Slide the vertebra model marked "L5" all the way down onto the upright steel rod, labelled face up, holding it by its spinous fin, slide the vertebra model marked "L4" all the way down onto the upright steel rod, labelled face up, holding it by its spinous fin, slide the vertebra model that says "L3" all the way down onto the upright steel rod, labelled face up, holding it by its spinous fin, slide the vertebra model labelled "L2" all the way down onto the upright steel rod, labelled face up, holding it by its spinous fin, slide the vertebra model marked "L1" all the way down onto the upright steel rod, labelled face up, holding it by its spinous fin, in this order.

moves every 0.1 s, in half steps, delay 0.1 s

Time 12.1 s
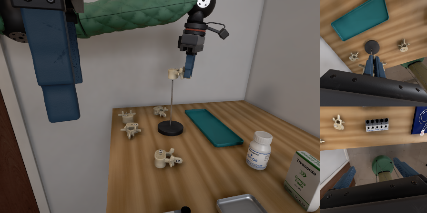C521 R477515296500600500536500407110e503476174 L523532399492600503459500409006e401490385

hold
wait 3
L499494496
hold
hold
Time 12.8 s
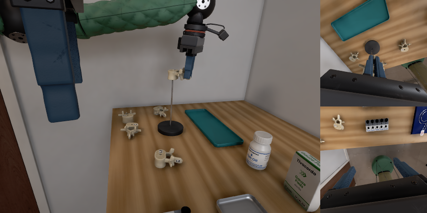C521 R477515296500600500536500407110e503476174 L523532399492600503460500409006e401490385

hold
L498500498
L498502498
L497504495
L497502495
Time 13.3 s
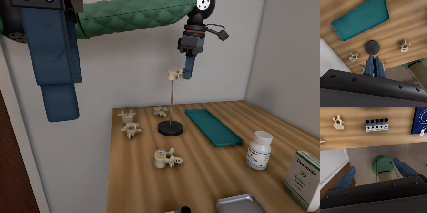C521 R477515296500600500536500407110e503476174 L523533399492600503460500409006e401490385

L498504498
L498502498
hold
hold
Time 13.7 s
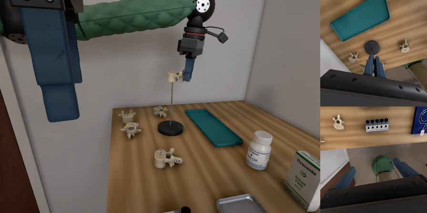C521 R477515296500600500536500407110e503476174 L523534399492600503460500409006e401491385

hold
L499504496
L499516496
L499536496
L498550498
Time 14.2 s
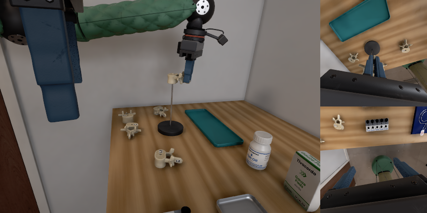C521 R477515296500600500536500407110e503476174 L523537399492600503459500409006e401492384

L499564496
L499568496
L499572496
L499568496
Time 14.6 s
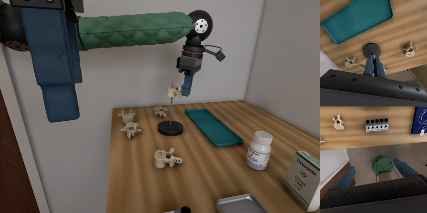C521 R477515296500600500536500407110e503476174 L523551399492600503459499409006e401497381

L499570496
L499572496
L499568496e531512467
L499566496e531510467
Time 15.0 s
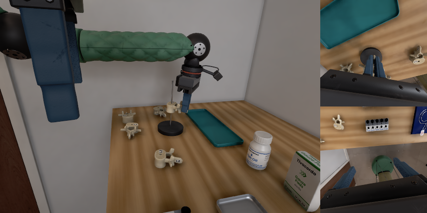C521 R477515296500600500536500407110e503476174 L523566399492600503459499409006e402502377

L498550498
L498536498
L498520498
L498510498
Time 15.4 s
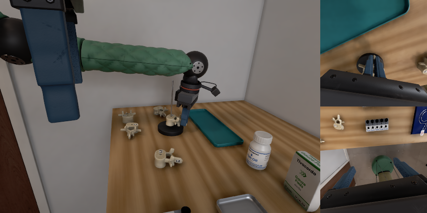C521 R477515296500600500536500407110e503476174 L523578399492600503460500409006e403504375

L498504498
hold
hold
L498496498500500500521
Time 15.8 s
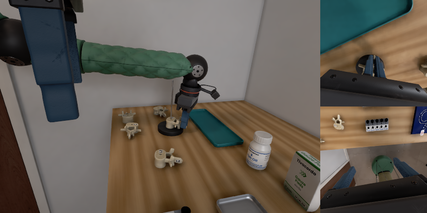C521 R477515296500600500536500407110e503476174 L523578399492600503460500409006e403504374

hold
hold
hold
L501490492
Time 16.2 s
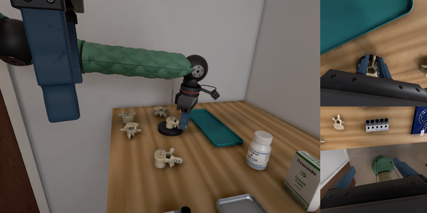C521 R477515296500600500536500407110e503476174 L523579399492600503460499409027e403504374

L507482487
L515468483
L520458479
L522448482500502500500
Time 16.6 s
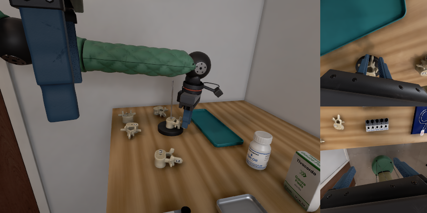C521 R477515296500600500536500407110e503476174 L527572396492600503459500409027e405503374

L516444491502504500500
L508430512502510500500
L501416537502518502500
L490414565502526502500
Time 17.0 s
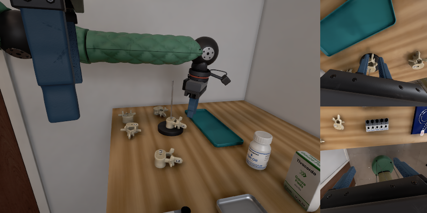C521 R477515296500600500536500407110e503476174 L529558401491599505451500413027e407497376

L477434589502532502500
L462460603502536502500
R498496498 L452486605502538502500e498464522
L439520586502536502500
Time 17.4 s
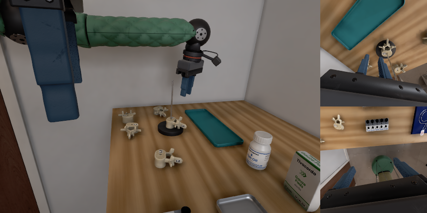C521 R477515296500600500536500407110e503476174 L521552421491599508430500428027e403489384

L428548568504534503500
L429568540504528503500
L443570520502522500500
L460560507500514500500
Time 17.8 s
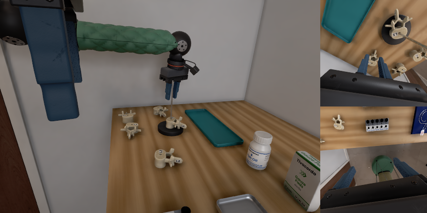C521 R476515296500600500536500407110e503475174 L510564429492599511419500442027e391493389

R499498496 L477544502500506500500
L492522499
L496508497
hold
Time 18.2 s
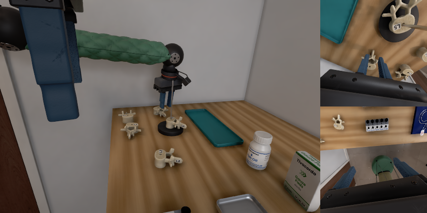C521 R477515296500600500536500407110e503476174 L507571430492599511417499444027e389496389

hold
hold
L498504498
L498516500
L496532501
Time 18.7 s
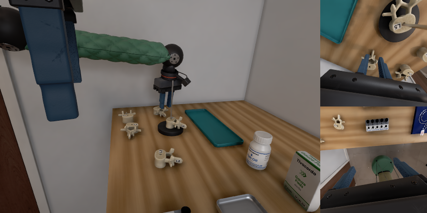C521 R476515296500600500536500407110e503475174 L507573430492599511417500444027e390496388

L495542503
L495540503
L496524501
L496510499
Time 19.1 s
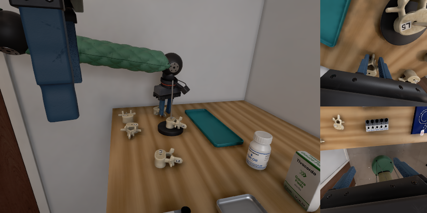C521 R477515296500600500536500407110e503475174 L506581431492599511417499444027e391499386

hold
hold
hold
L498494498500500500473
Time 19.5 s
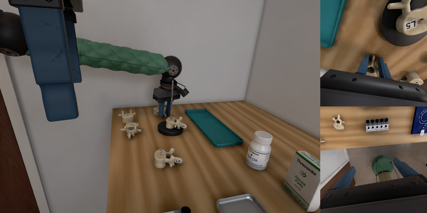C521 R476515296500600500536500407110e503475174 L506582432492599511417500444027e391499386

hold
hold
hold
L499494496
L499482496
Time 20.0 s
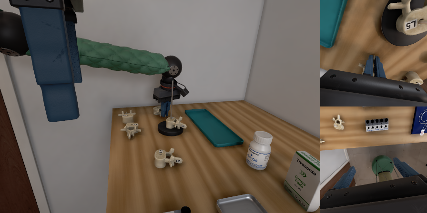C521 R477515296500600500536500407110e503475174 L506582432492599511417499444006e392499386

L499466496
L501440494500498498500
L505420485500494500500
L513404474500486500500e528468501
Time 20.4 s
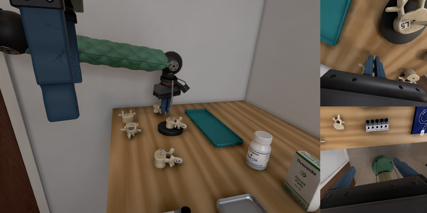C521 R477515296500600500536500407110e503475174 L506574431492599511418500443007e389496389

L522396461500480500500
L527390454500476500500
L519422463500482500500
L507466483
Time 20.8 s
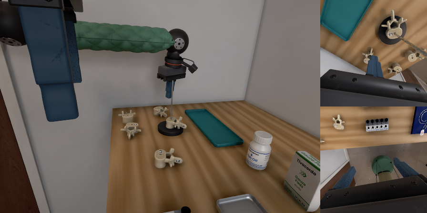C521 R477515296500600500536500407110e503475174 L511552423491599510427501431000e391491391

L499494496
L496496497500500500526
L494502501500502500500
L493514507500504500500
